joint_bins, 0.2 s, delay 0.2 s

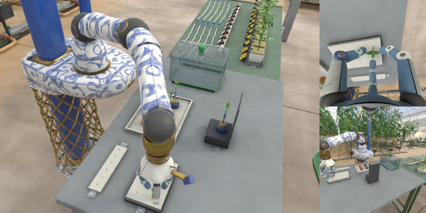R joints 20 70 -46 51 44 73 70, 558 -381 71, -1 0 -100, -57 -82 1, 36, tips 0 -26 147, 23 13 147, -22 13 147. Torso joints 589. Base. Camera 726 -745 719, -32 69 -65, 90 43 3

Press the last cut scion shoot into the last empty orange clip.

128 129 129 128 128 126 128 33 128 135 128 122 124 128 135 124 128 128 128 128 128
